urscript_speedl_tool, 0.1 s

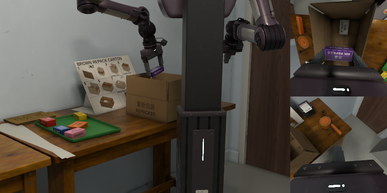R 399 236 1945, -4 79 62, 99 -6 13, 0. L 50 287 1958, 20 97 16, -67 25 -70, 86. Base. Camera 520, 0 21 98, 100 0 0

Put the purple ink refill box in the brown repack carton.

speedl(in_tool([0.000, 0.004, 0.002, 0.00, 0.00, 0.00]), a=5) # right
rq_move(255) # right
speedl(in_tool([0.022, -0.008, 0.268, -0.71, -0.11, -0.07]), a=5) # left
rq_move(79) # left
set_base([0.000, 0.000, 0.00])
